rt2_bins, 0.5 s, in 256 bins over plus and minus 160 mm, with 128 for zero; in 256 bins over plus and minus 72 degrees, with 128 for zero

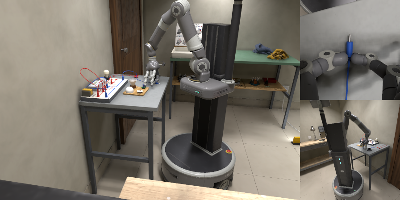R 203 -312 808, 4 25 -97, 91 40 14, 4, tips 0 -16 158, 30 108 169, 0 12 160, -30 108 169. Base. Camera 1254 1045 1396, -54 -74 -39, -80 59 -1

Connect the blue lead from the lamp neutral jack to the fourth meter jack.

0 131 125 169 128 131 118 255 128 129 127 128 121 131 128 127 127 128 121 132 128 128 128
